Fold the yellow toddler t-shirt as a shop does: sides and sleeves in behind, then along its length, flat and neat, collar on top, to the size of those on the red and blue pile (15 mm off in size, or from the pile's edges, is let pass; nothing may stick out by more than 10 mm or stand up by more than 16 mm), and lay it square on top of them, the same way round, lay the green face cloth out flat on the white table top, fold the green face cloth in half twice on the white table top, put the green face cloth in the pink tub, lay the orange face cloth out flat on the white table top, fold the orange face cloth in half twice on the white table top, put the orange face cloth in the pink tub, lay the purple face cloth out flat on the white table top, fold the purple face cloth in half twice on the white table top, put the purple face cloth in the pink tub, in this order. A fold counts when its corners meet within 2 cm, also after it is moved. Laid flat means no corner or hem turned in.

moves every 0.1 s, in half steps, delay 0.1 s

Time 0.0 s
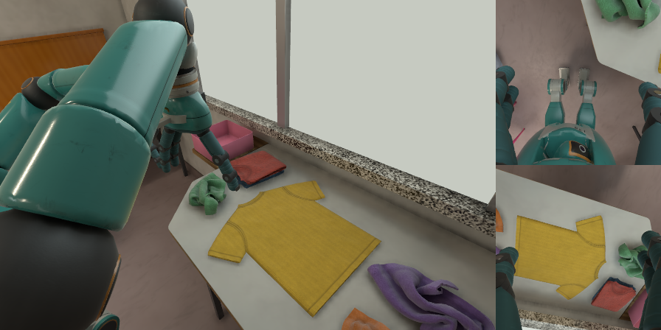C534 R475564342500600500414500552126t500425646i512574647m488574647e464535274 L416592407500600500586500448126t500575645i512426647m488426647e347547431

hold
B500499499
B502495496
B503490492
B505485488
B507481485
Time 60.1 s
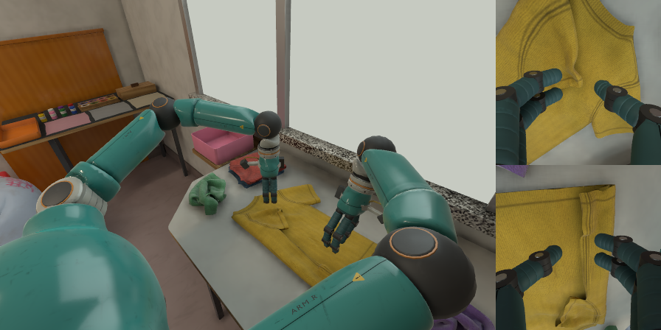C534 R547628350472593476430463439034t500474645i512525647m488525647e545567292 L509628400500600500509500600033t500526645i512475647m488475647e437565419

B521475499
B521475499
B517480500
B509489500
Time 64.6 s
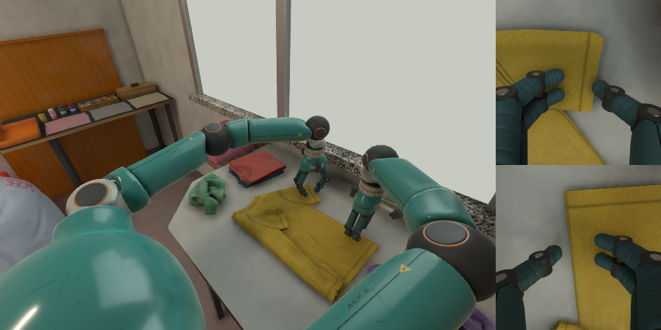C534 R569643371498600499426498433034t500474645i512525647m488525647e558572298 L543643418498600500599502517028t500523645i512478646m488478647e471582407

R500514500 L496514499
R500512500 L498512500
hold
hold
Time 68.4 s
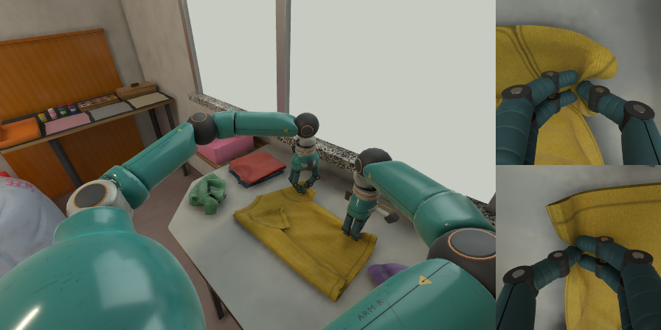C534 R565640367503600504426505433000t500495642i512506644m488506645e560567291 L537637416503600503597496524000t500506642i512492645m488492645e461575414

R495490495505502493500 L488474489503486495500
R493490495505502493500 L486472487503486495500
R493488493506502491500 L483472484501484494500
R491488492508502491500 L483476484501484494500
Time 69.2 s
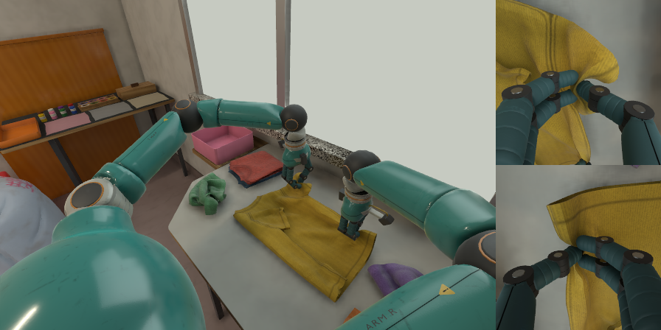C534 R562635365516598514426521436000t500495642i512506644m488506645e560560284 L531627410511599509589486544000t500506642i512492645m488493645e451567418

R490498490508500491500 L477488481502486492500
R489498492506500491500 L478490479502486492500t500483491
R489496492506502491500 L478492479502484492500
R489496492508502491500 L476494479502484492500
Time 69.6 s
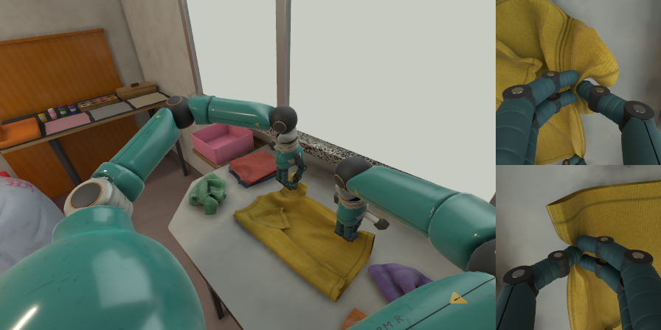C534 R560634363523595519428530438000t500495642i512506644m488506645e560558281 L526624406516598513582480553000t500506643i512492645m488493645e446565420

R490498490508502491500 L475494481504484493500i500514493
R488500489508500491500 L475496481502484492500m500515493
R490500490508500491500 L477500481502486492500
R489502492505502493500 L477502481502488492500
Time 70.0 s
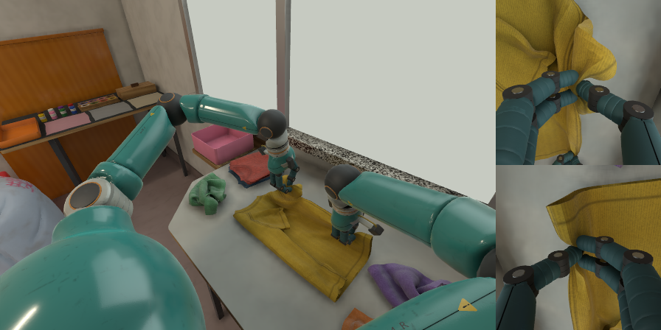C534 R558634361529592525429538440000t500495642i512506644m488506645e560556278 L521623401520596517573474562000t500506643i512492645m488493645e441563421

R489502492505500493500 L479504484502488492500
R489502492506500491500e497492495 L479506484500486490500
R490504490506500491500e497492495 L479508484500486490500
R489506492505500493500 L479508484502488492500
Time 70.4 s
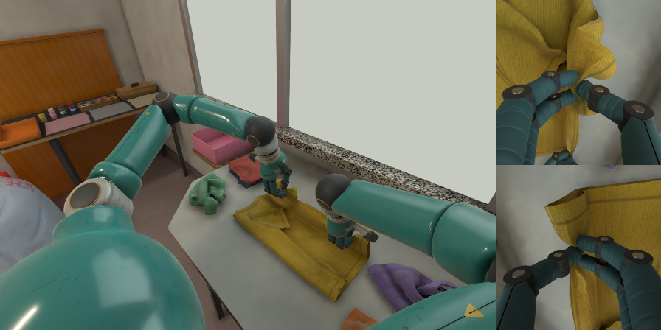C534 R556634360535589529432546443000t500495642i512506644m488506645e560555276 L517623397525595520565468569000t500506643i512492645m488493645e438562423

R489504492505500493500 L481510484502490492500
R492506490505500493500 L481514484502490492500
R491506492505500493500 L482514486502490492500
R491506492505500495500 L484514489501490494500
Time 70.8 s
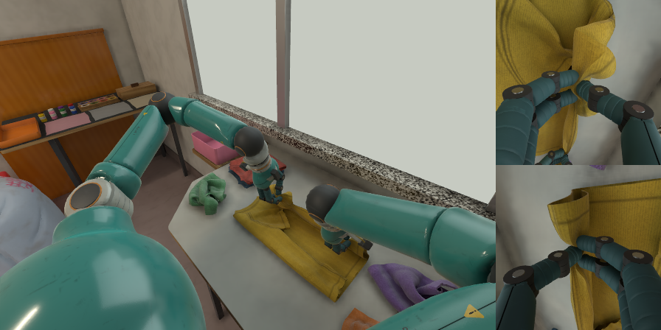C534 R554635358540585534435552445000t500495642i512506644m488506645e560555276 L512626394530593524557463574000t500506643i512492645m488493645e435563423

R491506494505500495500 L484514489501490494500e498496500
R493506495505502495500 L484514489501492494500
R493506495503500495500 L488512489501494494500
R495504495503500496500 L489512492499494496500
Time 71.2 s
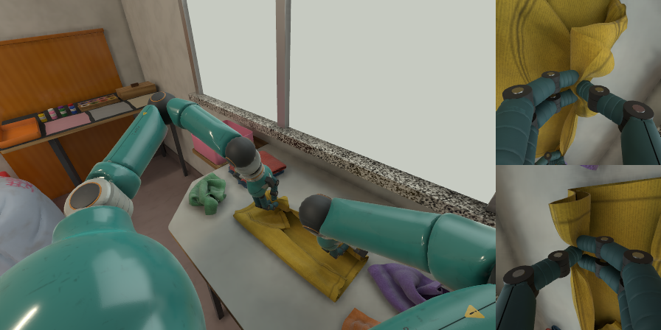C534 R552636356543582537437557448000t500495642i512506644m488506645e560556276 L509629391533591527549460577000t500506643i512492645m488493645e435562424

L493506495498496498500
R500502498 L498502498
hold
R500500500
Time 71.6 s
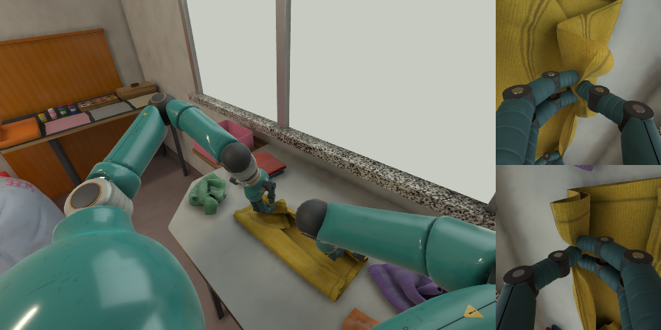C534 R551637356545581538438559448000t500495642i512506644m488506645e561556276 L507630390534590527546459579000t500506643i512493645m488493645e435563424

hold
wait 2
R504500503 L502500502 B499500500
R507500505 L505500505 B496500500
R509500506 L509500508 B494500500
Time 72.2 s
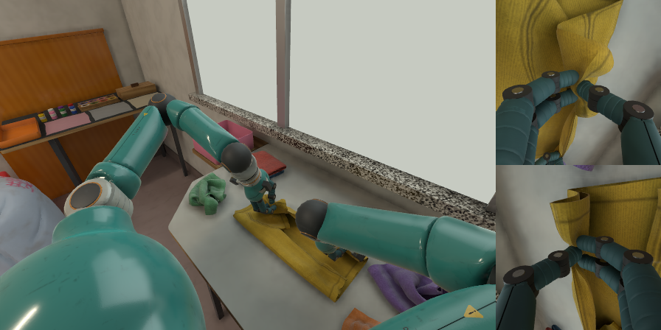C534 R551637356545581538438559448000t500495642i512506644m488506645e561556276 L508630390534590527546459578000t500506643i512493645m488493645e435563424

R511500508 L513498509 B492500500
R516500513 L516500511 B490500500
R519500516 L517500516 B488500500
R519500516e496496507 L519498518 B486500500
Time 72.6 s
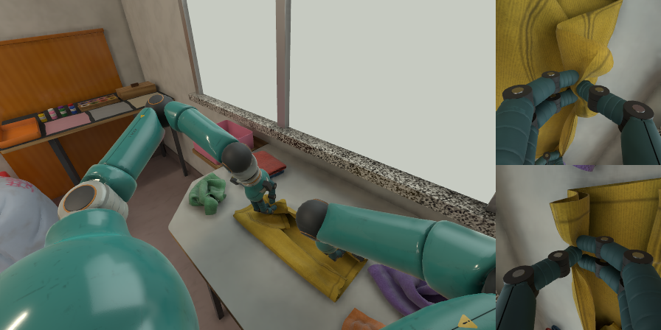C534 R552637356545581538438558448000t500495642i512506644m488506645e558557274 L508630390533590527546459579000t500506643i512493645m488493645e433564422

R521500516 L523498517 B485500500
R523498519 L523500517502500498500 B485500500
R523500519 L523500519 B485500500
R523500519 L523500519 B485500500
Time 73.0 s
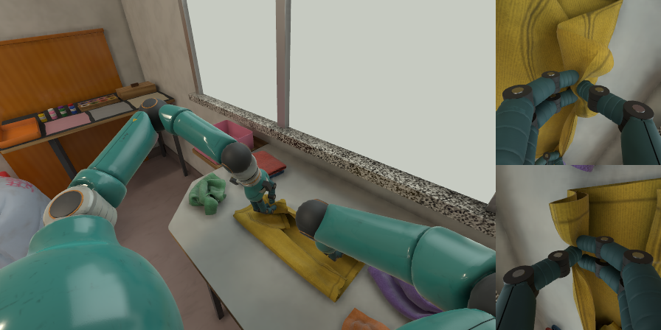C534 R551637356545581538438558448000t500495642i512506644m488506645e553557272 L508630390534590528546458578000t500506643i512493645m488493645e429565417

R521498518 L523500519 B486500500
R519500516 L521500516e509498496 B487500500
R519502516 L520500514 B488500500
R518500514500500498500 L516500511 B489500500
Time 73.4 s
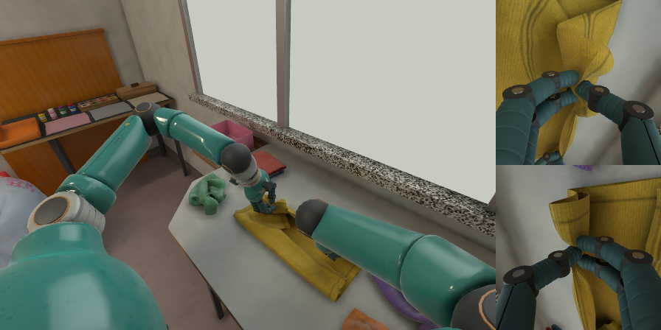C534 R551637356545581538438558448000t500495642i512506644m488506645e548558269 L508630390534590528546458578000t500506643i512493645m488493645e426565413

R512498511 L512500511 B491500500
R509500508 L509500508 B494500500
L505500505 B497500500
R504502503
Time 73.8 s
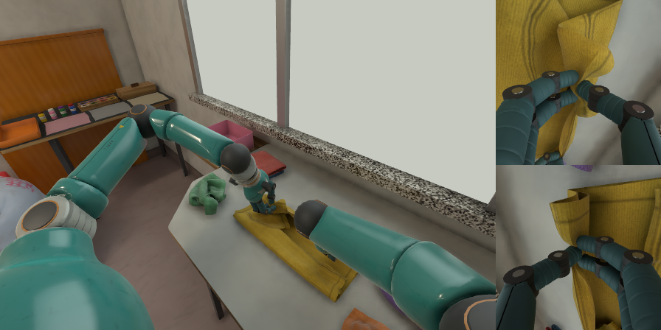C534 R551636355545581538438559448000t500495642i512506644m488506645e545559268 L507630390534590528546458578000t500506643i512493645m488493645e424566410

hold
L500500500
hold
hold
R498500500503500496500 L498500500505500495500
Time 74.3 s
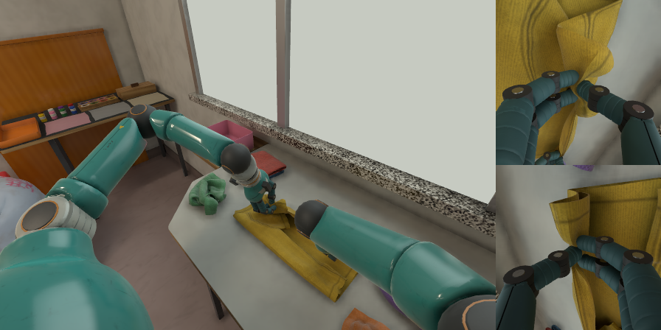C534 R551637356545581538438559448000t500495642i512506644m488506645e545559268 L507630390534590528546458578000t500506643i512493645m488493645e424566410

R498500498505500493500 L495502497510502492500
R499500496506500491500 L493502496513504488500
R497500495508500491500 L493504496513504486500
R496502497508500489500 L491506496515504485500
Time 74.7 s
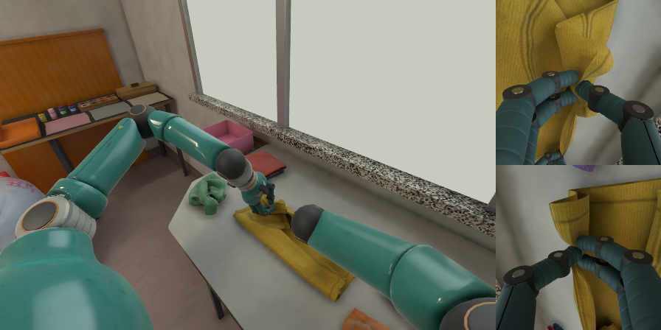C534 R551637355549577541441563450000t500495642i512506644m488506645e546560267 L507630389539586533545451574000t500506643i512493645m488493645e423566411

R496502497509500487500 L491506496518504483500
R495502495511500488500 L491504496518504481500
R495502495511502488500 L491506496520504482500
R497502495511502486500 L491508494520502482500e505512503
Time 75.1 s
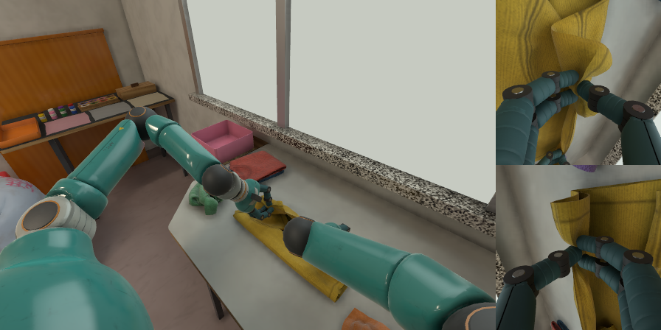C534 R550637355555570546447572455000t500495642i512506644m488506645e546562267 L505631389551575542540436566000t500506643i512493645m488493645e422568412

R496502497511500486500m500485493 L491508494518502481500e508514502
R496502497509500487500 L491508496518502481500e510516500
R495502497509500487500e500506510 L491508496518500481500e514522501
R497504495509500487500 L493508495516500483500
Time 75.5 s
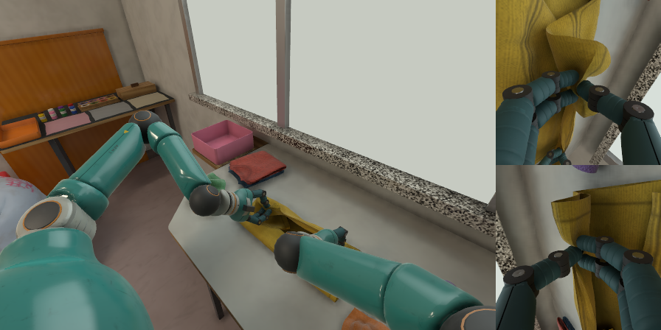C534 R549637354561560551454580461000t500495642i512506644m488506645e547564268 L503632388561561551531423555000t500506643i512493644m488493645e423571412

R497504495508500489500 L493508496515502485500
R496504497508500491500 L495508497513502486500i500514494
R498502500507500493500 L496506497511500488500
L496504497
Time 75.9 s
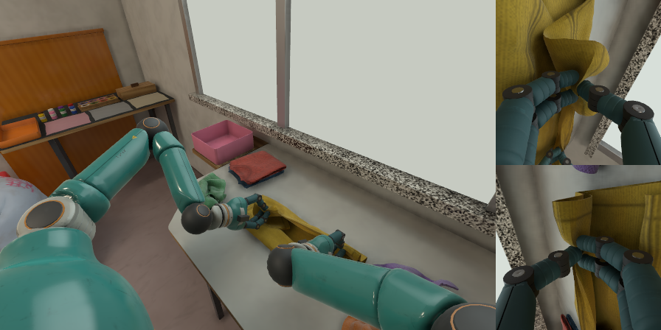C534 R548637354566552555460586467000t500495642i512506644m488506645e547567270 L502634387568547556522414545000t500507643i512493644m488493645e426577412

L498502500t500482490
Lm500515493
hold
R500500500
hold
L502498502
R502498500 L503494505502502502500
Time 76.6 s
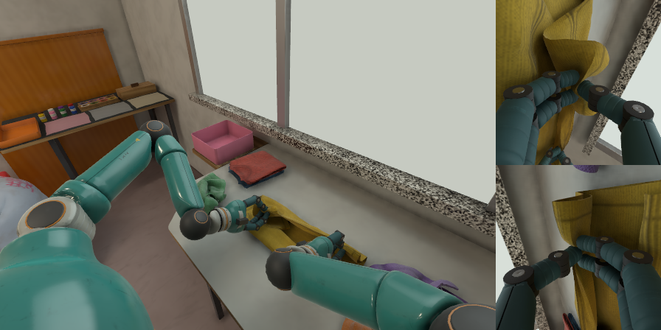C534 R548637354566550556462587468000t500495642i512506644m488506645e547567270 L502634387569544558520412543000t500507643i512493645m488493645e427579412

L505490505
R504498501 L507488507502502502500
R504498503 L508488510501502504500
R504498503 L510488512
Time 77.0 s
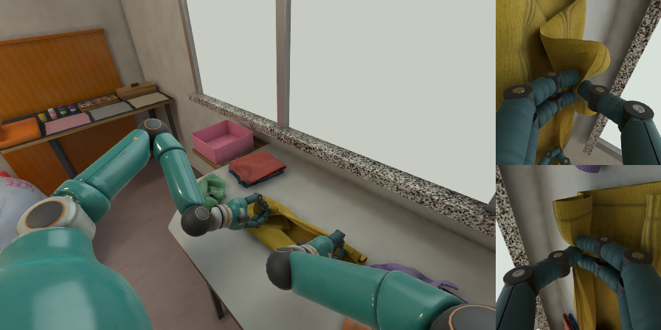C534 R549637354566550556462587468000t500495642i512506644m488506645e547567270 L503632388569544557522412542000t500507643i512493645m488493645e426577412

R504498503 L512488513501502504500
R505498503 L512490513501502504500i500514493e492482500
R505500505 L511492514503502505500e496484497
R505500505 L513496517503502505500e494490501
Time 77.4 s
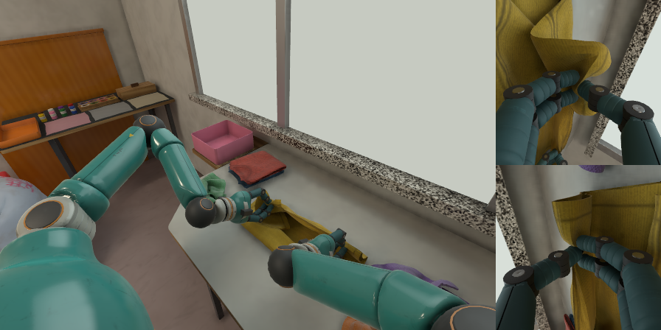C534 R550636354566550556462587468000t500495642i512506644m488506645e547567270 L505630391569546556525412541000t500507643i512493645m488493645e424574412

Ri500487494 L513500519505504505500e494496501
R504502503 L511502518505504505500e494496501
R504500503 L508500512505502503500
L503504505504502499500
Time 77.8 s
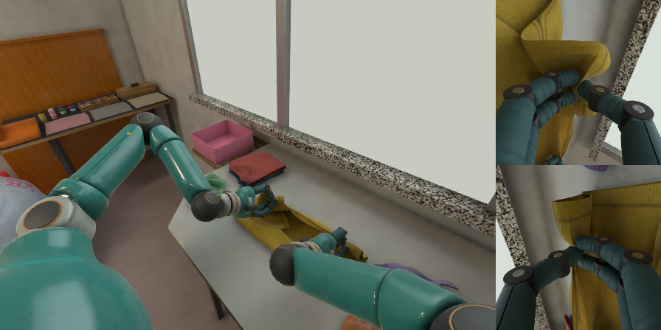C534 R550636355566550556462587468000t500495642i512506644m488506645e547567270 L508630394568547556529412538000t500507643i512493645m488493645e423572412

R500500500 L500508498501500496500
R500504500 L495514495501500496500
R498506498 L493514493501500496500
R498504498 L491514492
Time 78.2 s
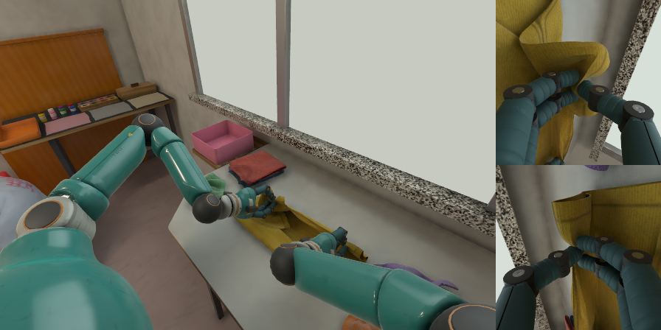C534 R551637355566550556462587468000t500495642i512506644m488506645e547568270 L508631395569545557528411536000t500507643i512493645m488493645e424574413

R498502498 L493512493500498498500
hold
hold
hold
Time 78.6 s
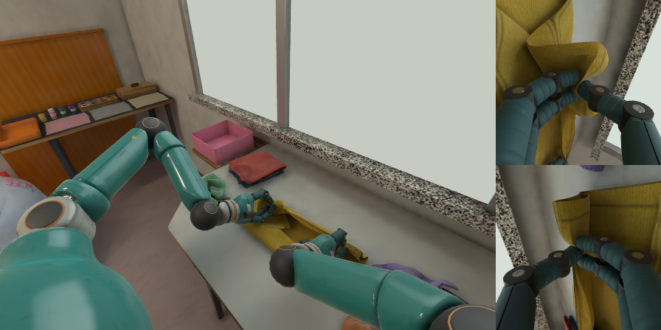C534 R550637355566550556462587468000t500495642i512506644m488506645e548568270 L507634393569543557527410536000t500507643i512493645m488493645e425576412

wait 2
L502500502
L503502505
R502502500 L505502505
L505502505
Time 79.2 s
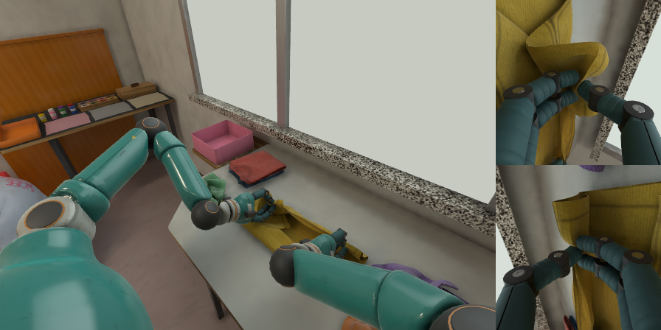C534 R550637355566550556462587468000t500495642i512506644m488506645e548568270 L507634394569543558527410536000t500507643i512493645m488493645e425576413

hold
hold
hold
R502498502t500514493i500489495m500487494 L502498502t500484491i500513494m500513494
R504496503t500504498i500497498m500495497 L503496505t500493497i500505498m500505498
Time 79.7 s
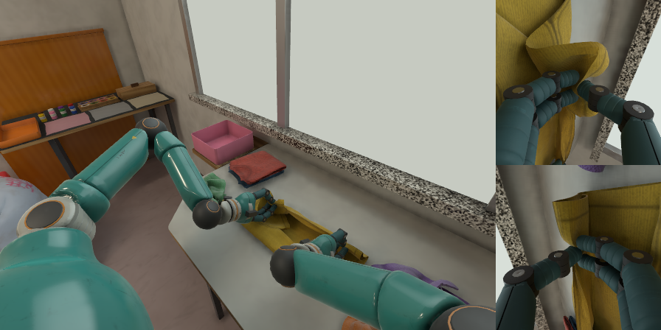C534 R551638355566550556462587468000t500495642i512506644m488506645e548568270 L508634394569543558527410536000t500507643i512493645m488493645e425577413

R504496503t500494502i500505501m500504500 L503494505t500504501i500496501m500496501
R504496503t500489503i500508502m500508501 L502494502t500509502i500492502m500492502
R502496502t500485504i500511502m500512502 L500494502t500512502i500489502m500489501
R500496502t500490503i500507502m500508502 L500494500t500509502i500493501m500493501
